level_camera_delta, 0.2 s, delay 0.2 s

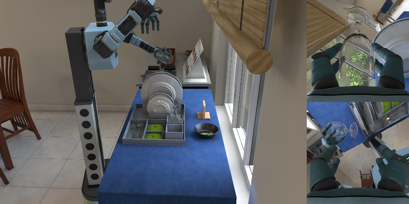R -30 302 1722, 0 100 0, -58 -1 -81, 94, tips 19 -55 131, 19 55 131, -19 56 131, -19 -56 131. L 59 501 1787, 14 -15 -98, -46 86 -20, 62, tips 19 37 131, 19 -41 131, -19 -40 131, -19 38 131. Base. Camera 1591, -2 42 91, 100 4 0

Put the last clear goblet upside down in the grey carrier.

R500500500500500500501t500500500i500500500m500500500r500500500 L445481460447501538485t499478496i500534492m500535492r500468492 B500500500
